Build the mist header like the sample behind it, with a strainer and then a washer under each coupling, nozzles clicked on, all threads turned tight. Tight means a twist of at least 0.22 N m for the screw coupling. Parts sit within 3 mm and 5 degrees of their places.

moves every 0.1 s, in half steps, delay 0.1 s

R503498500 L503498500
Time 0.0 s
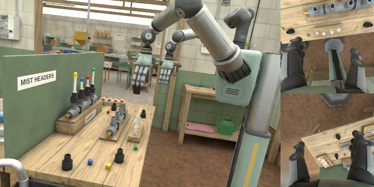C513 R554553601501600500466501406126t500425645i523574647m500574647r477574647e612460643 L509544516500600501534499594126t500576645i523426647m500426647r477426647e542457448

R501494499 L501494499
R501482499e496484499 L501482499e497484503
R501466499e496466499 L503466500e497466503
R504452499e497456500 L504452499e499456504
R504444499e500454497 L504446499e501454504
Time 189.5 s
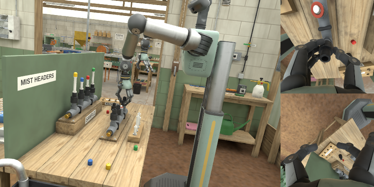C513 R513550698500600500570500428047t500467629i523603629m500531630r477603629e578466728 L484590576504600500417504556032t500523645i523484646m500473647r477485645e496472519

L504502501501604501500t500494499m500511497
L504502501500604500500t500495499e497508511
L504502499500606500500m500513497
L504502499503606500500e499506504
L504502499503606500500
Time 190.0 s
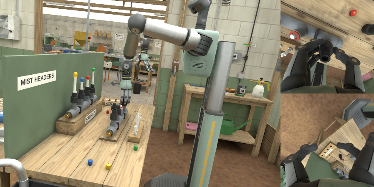C513 R513550699500600500570500428047t500467629i523603629m500531630r477603629e578466728 L485590576502600496500504600032t500523645i523484646m500473647r477484645e496472521

L506502497501604501500m500512498e500500506
L506502497501604501500e500504500
L504502496501604499500
L504502496501606499500i500500499m500511498
L504502496501604501500t500495499r500499500
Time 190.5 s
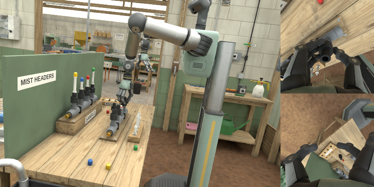C513 R513550699500600500570500428047t500467629i523603629m500531630r477603629e578466728 L486591575498600497583503556032t500523645i523484646m500473647r477484645e496469522

L504502496501580501500
L503502497501540499500m500513497
L503502497501512499500t500493498i500501500m500515496r500501500
Lt500492498i500502500
hold
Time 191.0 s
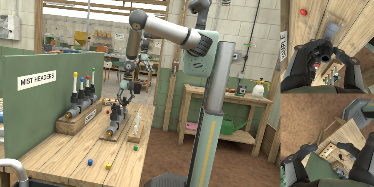C513 R513550699500600500570500428047t500467629i523603629m500531630r477603629e578466728 L486591575496600498597504522032t500523645i523484645m500473647r477483645e497467523

L501502499500498500500t500496499i500501500m500507499
L501502499500496497500t500501500i500499500m500500501r500499500
L499502499501494496500m500499500
L497502497503492497500t500501500i500498500m500499500r500498500
L497500497503490497500t500501500i500498500r500498500
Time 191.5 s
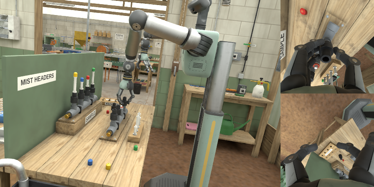C513 R513550699500600500570500428047t500467629i523603629m500531630r477603629e578466728 L485591575499600499596502527035t500525645i523483645m500472647r477483645e497468522

L497500497503488497500t500501500i500498500m500499500r500497500
L497500497501482499500t500504500i500494500m500495500r500494500
L499498499501470499500t500508500i500489501m500493500r500489501
L500498500500448500500t500508499i500489501m500495499r500490501
L501498499500422500500i500492501m500498500r500492501
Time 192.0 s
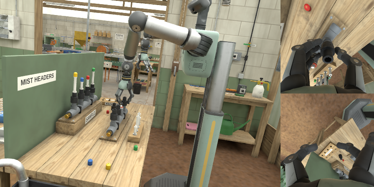C513 R513550699500600500570500428047t500467629i523603629m500531630r477603629e578466728 L485591575500600500586500551047t500532645i523474646m500467647r477473646e496470519

L503498497500404500500t500502499i500495500m500501499
L504500496500398500500t500499500m500502500e497526486
L503500497499396501500m500503500
L503498500500396500500m500502500
L501498499500398500500
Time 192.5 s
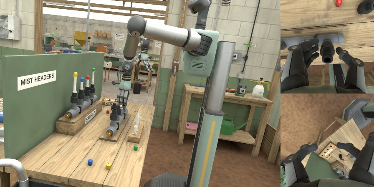C513 R513550699500600500570500428047t500467629i523603629m500531630r477603629e578466728 L485591575500600501509499600047t500533645i523469646m500469647r477470647e496477514

L503498497499396499500
L503500497499394499500e500520494
L501500499500396500500
L503498500500398500500
L503498500499396499500
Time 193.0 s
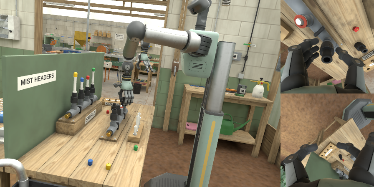C513 R513550699500600500570500428047t500467629i523603629m500531630r477603629e578467728 L485591575500600501423499564046t500533645i523469646m500469647r477469647e496483511

L501498499499396499500
L501498499499396501500
L501498499499398501500e499520499
L501500499500396500500
L501500499501396499500
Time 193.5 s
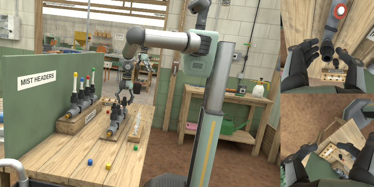C513 R513550699500600500570500428047t500467629i523603629m500531630r477603629e578466728 L485591575500600501404500472046t500533645i523469646m500469647r477469647e496489509

L501500499499396499500e501508499
L501498499499398499500e499490507
L501498499500396500500
L501498499500396500500e500498500
L500500497499396499500e497494508
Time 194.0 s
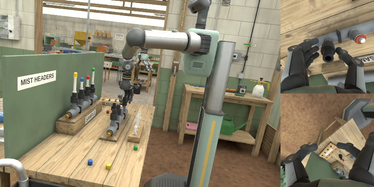C513 R513550699500600500570500428047t500467629i523603629m500531630r477603629e578466728 L485591575500600501470501405046t500533645i523469646m500469647r477469647e496490509

L499498499499396499500
L501498499500396500500e499502504
L503498497500398500500e500498500
L501498499500396500500
L503500497500396500500e500502500
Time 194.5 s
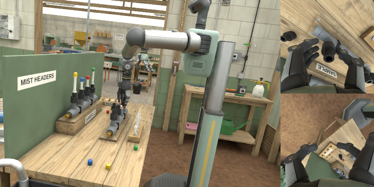C513 R513550699500600500570500428047t500467629i523603629m500531630r477603629e578466728 L485591575500600500562500421046t500533645i523469646m500469647r477469647e496491509

L500498497500396500500e499490504
L500498497500420500500
L503498497500460500500
hold
hold
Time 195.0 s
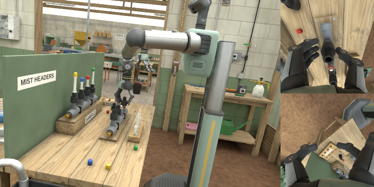C513 R513550699500600500570500428047t500467629i523603629m500531630r477603629e578466728 L485591575500600501594500467046t500533645i523469646m500469647r477469647e497491509

hold
hold
L503500497500504500500t500499500i500501500m500502500r500502500
L504500496500508500500t500495500i500505500m500505500r500505500
L506498494500514500500t500492500i500508500m500509500r500509500
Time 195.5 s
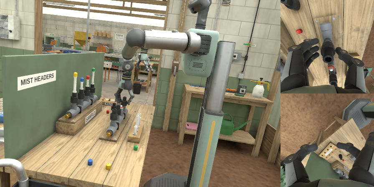C513 R513550699500600500570500428047t500467629i523603629m500531630r477603629e578466728 L485591575500600500593500464044t500532645i523470646m500470647r477471647e497491509

L506498494500518500500t500489500i500510500m500511500r500511500
L506498494500526500500t500496500i500504500m500505500r500505500
L506500494500538500500t500501500i500504500m500500499r500505500
L504500493500564500500t500499500i500499501m500504499r500501500e499486504
L503500494501590499500t500485495i500507498m500512497r500507498e497480506
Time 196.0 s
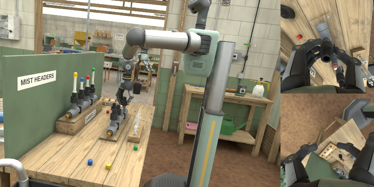C513 R513550699500600500570500428047t500467629i523603629m500531630r477603629e578466728 L486591574500600500575500434037t500527645i523478646m500472647r477481647e496489508

L500500494501600499500t500471488i500514496m500520495r500514495
L500500494501602501500t500464481i500519493m500525492r500519493
L500498497501604501500t500468482i500514494m500527490r500514494e498478513
L499498499500602500500t500469484i500513495m500529490r500509496
L500498500500604500500t500472486i500512496r500503499e497472520
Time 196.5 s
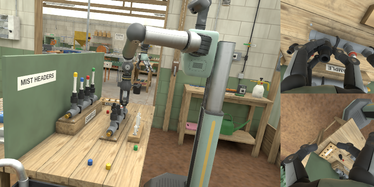C513 R513550698500600500570500428047t500467629i523603629m500531630r477603629e578467728 L485591574500600501490501400030t500519643i523485645m500471647r477493642e496483510

L500498500500604500500t500474487i500511496r500501500
L500498500501604501500t500475488m500528491r500500501
L501498501501602501500t500476489i500510496
L503498500500604500500t500477489m500527491e500474523
L503498500499604501500t500477490i500509497m500526492r500499500
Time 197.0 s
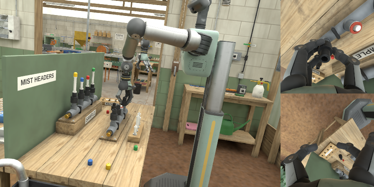C513 R513550699500600500570500428047t500467629i523603629m500531630r477603629e578466728 L484591575501600501412501452030t500520643i523485645m500472647r477492643e496476514

L503498500500604503500t500478491
L504498499501606501500t500479491i500508497
L504498499500602500500m500525492e498496510
L504500499500602500500r500498501
L504500499501604501500t500480492i500507498e499504504
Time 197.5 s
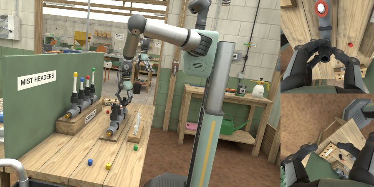C513 R513550699500600500570500428047t500467629i523603629m500531630r477603629e578466728 L484591576501600500411500545031t500520644i523484645m500472647r477492643e496473518

L506498497501604501500m500524493
L504500496501604501500r500498501e499506499
L504500496501604501500t500481492r500497501
L504500496501604501500e500504497
L504500496501602501500t500482493i500506498m500523493
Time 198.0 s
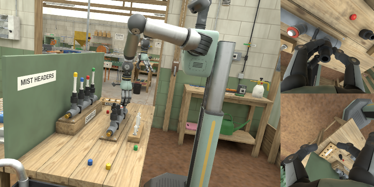C513 R513550699500600500570500428047t500467629i523603629m500531630r477603629e578466728 L485591576500600500487500599031t500520644i523485645m500472647r477492644e496473519

L503500494503602500500r500496501e500504497
L503500494503604500500e500502497
L503500494501604501500t500483493e500498500
L503500494501602501500e500502500
L503500494500602500500
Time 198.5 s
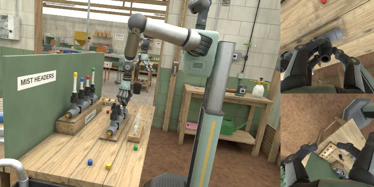C513 R513550699500600500570500428047t500467629i523603629m500531630r477603629e578466728 L486591576500600500574500567031t500520644i523485645m500472647r477491643e496472518

L503500494501596499500
L501500496501560499500
hold
L501500499500504500500
hold
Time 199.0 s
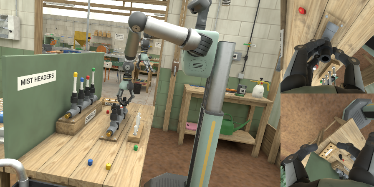C513 R513550699500600500570500428047t500467629i523603629m500531630r477603629e578466728 L486591575500600500596500527031t500520644i523485645m500472647r477491643e496470520

Lt500486495i500504498m500518495r500497501
L499500499501496499500t500495499i500502500m500506499r500499501
L497500497501494499500t500501500i500499500m500499500r500499500
L497500497500492500500
L494500497500492500500t500500499i500499500m500499500r500498500
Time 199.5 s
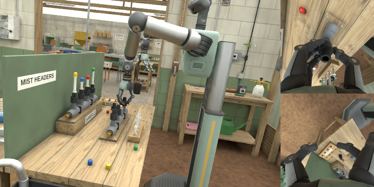C513 R513550699500600500570500428047t500467629i523603629m500531630r477603629e578466728 L486591575500600500595499530034t500523645i523484645m500471648r477492643e496470519

L494500497500490500500t500500499i500498500m500499500r500497500
L494498497501484501500t500502500i500495501m500497500r500494501
L494498497500476503500t500506500i500488501m500494500r500485503
L496498499499462501500t500510500i500485501m500494499r500475503
L499498499500434500500t500510500i500489501m500497499r500482502
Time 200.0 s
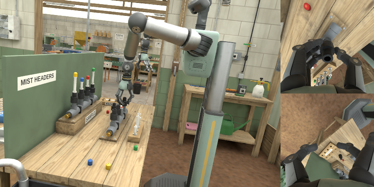C513 R513550698500600500570500428047t500467629i523603629m500531630r477603629e578466728 L485591575500600500588500548046t500529645i523475646m500466647r477479645e496471518

L503500497500408500500t500508500m500500499r500490501
L503498497500398500500t500501501m500502500
L503498497500398500500t500498500m500502500
L503498497499396499500m500503500
L504500499499396499500t500498500
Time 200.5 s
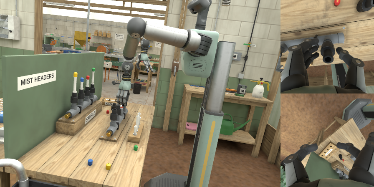C513 R513550698500600500570500428047t500467629i523603629m500531630r477603629e578466728 L485591575500600501515499599049t500534645i523469646m500467647r477469646e496479513

L501500499500396500500m500502500
L501498499499396501500
L504498499499396499500e500520497
L501498499500396500500
L501498499500394500500
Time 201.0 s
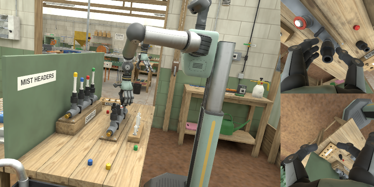C513 R513550699500600500570500428047t500467629i523603629m500531630r477603629e578467728 L485591575500600501426500568046t500533645i523469646m500469647r477469646e496485510

L501500499500394500500
L501500499499398499500
L503498500499396499500e500520500
L503498500500398500500
L501500499500396500500e499498504
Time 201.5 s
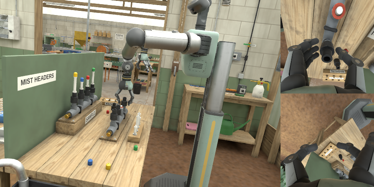C513 R513550699500600500570500428047t500467629i523603629m500531630r477603629e578467728 L485591575500600501403500476046t500533645i523469646m500469647r477469646e497491508

L501498499499394499500
L501498499499398499500e500506503
L503500497500396500500e497498506
L499498499500396500500
L501498499500396500500e500508500
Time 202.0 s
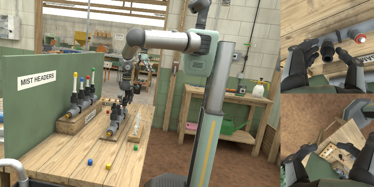C513 R513550699500600500570500428047t500467629i523603629m500531630r477603629e578466728 L485591575500600501465501406046t500533645i523469646m500469647r477469646e497491509

L500498497499394499500e499498504
L500498497499396499500e500494503
L501498499500398500500e499502504
L501500499500396500500e499494504
L501502496500396500500
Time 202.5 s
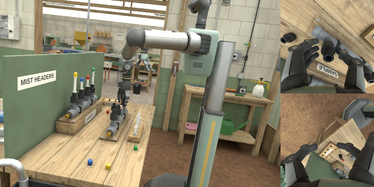C513 R513550699500600500570500428047t500467629i523603629m500531630r477603629e578466728 L485592575500600500559500419046t500533645i523469646m500469647r477469646e496490509

L500496497500396500500
L501498496499402499500e501520499
L501498496500440500500
hold
L503500500500498500500
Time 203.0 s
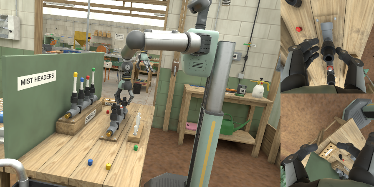C513 R513550699500600500570500428047t500467629i523603629m500531630r477603629e578466728 L485591575500600501596500472046t500533645i523469646m500469647r477469646e497493507

L503498500500500500500
hold
Lt500498500i500501500m500502500r500501500
L503500497500504500500t500495500i500505500m500505500r500504500
L504500496500508500500t500492500i500508500m500509500r500508500
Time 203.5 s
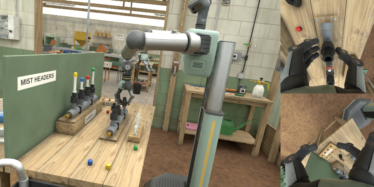C513 R513550699500600500570500428047t500467629i523603629m500531630r477603629e578466728 L485591575500600500596500472043t500531645i523470646m500470647r477470646e497493508

L506498497500514500500t500489500i500511500m500511500r500510500
L506498497500518500500t500495499i500502500m500502500r500501500
L506498494500526500500t500484494i500506498m500508497r500506498
L506498494501538501500t500472487i500511496m500517494r500511496
L503498494501564501500t500466482i500516494m500523492r500517494e499486501
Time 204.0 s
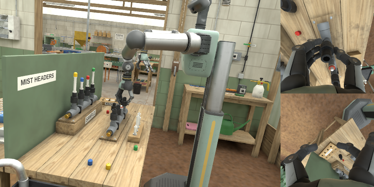C513 R513550699500600500570500428047t500467629i523603629m500531630r477603629e578466728 L486592574500600500587500451032t500522644i523481645m500473647r477481645e497493507

L499498496500590500500t500470484m500525491
Re497500500 L497498497500602500500t500469483i500513495m500532489r500510497e497476511
L496496499500606500500t500469484i500513496r500508498
L496496499500606500500i500512496
L496498499500604500500e496474510
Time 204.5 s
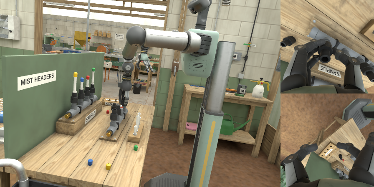C513 R513550699500600500570500428047t500467629i523603629m500531630r477603629e578466728 L485592574500600500515500401030t500520643i523486644m500472647r477488643e496487509

L497498500500604500500
L497498500500604500500
L497498500500604500500e497474514
L499498501501602501500t500470485i500511496r500506498
L500498500501602501500
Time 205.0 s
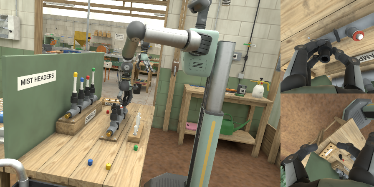C513 R513550699500600500570500428047t500467629i523603629m500531630r477603629e578466728 L484592574500600501426501433030t500520643i523486644m500472647r477488643e496480512

L501498501500604500500e498476521
L501498501500604500500
L501498501501604501500t500471486i500510496m500531489
L503498500501604501500e501474524
L504498501501604501500e501482518
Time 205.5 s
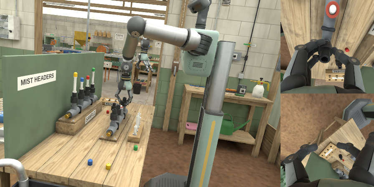C513 R513550699500600500570500428047t500467629i523603629m500531630r477603629e578466728 L484592575501600501403500524030t500520643i523486644m500472647r477488643e496474517

L506498500501602501500e500496508
L504498499501604501500t500472486e499506501
L504500499501606501500m500530489e499504501
L506498497501604501500t500473487i500509497r500506498
L506498497501604501500r500505498e500500503
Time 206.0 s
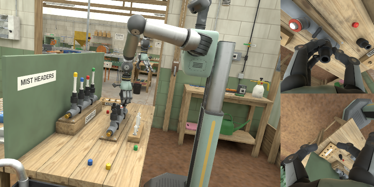C513 R513550699500600500570500428047t500467629i523603629m500531630r477603629e578466728 L485592576500600500465500594030t500520644i523486644m500472647r477488643e496473519

L506498497501604501500e500504497
L504498496503604500500e500506494
L506498494503604500500
L506498494503604500500e500504497
L506498494500606500500e499502501
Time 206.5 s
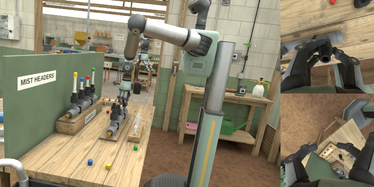C513 R513550699500600500570500428047t500467629i523603629m500531630r477603629e578466728 L486592576500600500558500581030t500520644i523486644m500472647r477488643e496473518

L504500493500604500500t500474488m500529490e500490508
L504500493503596500500e503480514
L503498494503560500500e503486509
hold
hold
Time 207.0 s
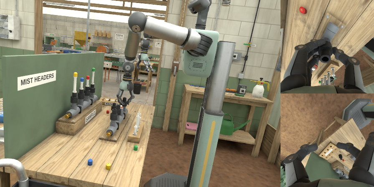C513 R513550699500600500570500428047t500467629i523603629m500531630r477603629e578466728 L486592575500600501596500529030t500520644i523486644m500472647r477488643e496470520

hold
L500498497500498500500t500487495i500504498m500515496r500502499
L499498496500494500500t500499500i500501500m500501500r500501500
L496498496500492500500t500501500i500499500m500499500r500499500
L496500496501492499500
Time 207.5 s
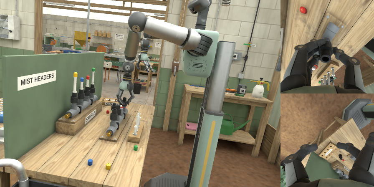C513 R513550699500600500570500428047t500467629i523603629m500531630r477603629e578466728 L486592575500600500595500532034t500523644i523486644m500471647r477488643e496470520

L496500496500490500500t500499499i500498500m500499500r500498500
L496500496500486500500t500499499m500498500r500498500
L496500496500476500500t500503500i500493501m500495500r500494501
L497498497500460500500t500507500i500486502m500493500r500486502
L499498499499434501500t500508500m500495500r500486503
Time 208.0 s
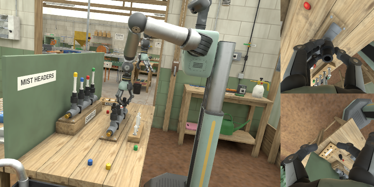C513 R513550699500600500570500428047t500467629i523603629m500531630r477603629e578466728 L485592574500600501586499550043t500528645i523479645m500467647r477482644e496472518

L500500500500410500500t500508500i500490501m500498500r500489502
L503500497500398500500t500504500m500501499r500494501
L503498497500394500500t500501500m500502499r500496500
L503498497500396500500t500499500m500503499
L504498499499396499500m500503500
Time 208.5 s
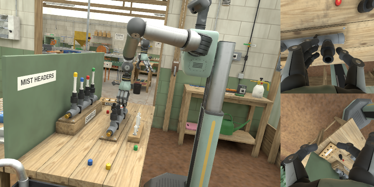C513 R513550699500600500570500428047t500467629i523603629m500531630r477603629e578466728 L485592574500600501512499599049t500534645i523470646m500467646r477470646e496479513

L503500500499396499500e499520493
L501498499499394501500
L501498499499396501500
L503500500500396500500
L501500499499396499500
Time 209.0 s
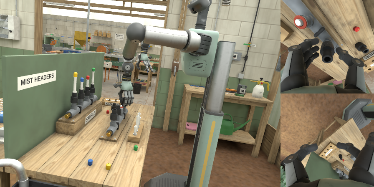C513 R513550699500600500570500428047t500467629i523603629m500531630r477603629e578466728 L485592575500600501424499565046t500533645i523470646m500469646r477469646e496485510

Re496498499 L501498499499396499500e501520496
L501498499500396500500
L503498500500396500500
L501498499500394500500
L501500499500396500500e500512500
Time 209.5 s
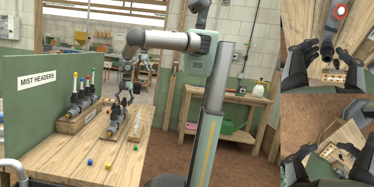C513 R513550699500600500570500428047t500467629i523603629m500531630r477603629e578466728 L485592575500600501404500473046t500533645i523470646m500469646r477469646e497492508

L501500499499394499500e499496507
L501498499499394499500
L501498499500396500500e500504500
L503500497500396500500e497494506
L499496499500396500500
